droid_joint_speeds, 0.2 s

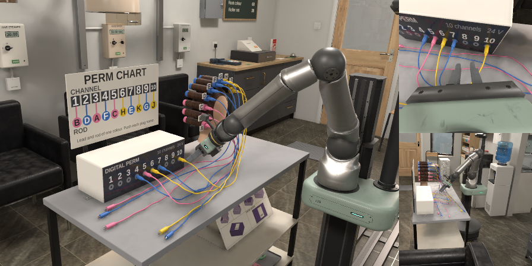R joints -4 34 -60 124 -55 -8 -91, 373 -438 902, 21 -68 -71, -95 -30 0, 22. Torso joints 438. Base. Camera 1343 374 1429, -74 -59 -32, -64 77 4

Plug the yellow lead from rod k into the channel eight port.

[-0.22, 0.04, -0.05, 0.01, -0.11, -0.43, -0.26, 0.80, 0.000, 0.000, 0.000, 0.00]
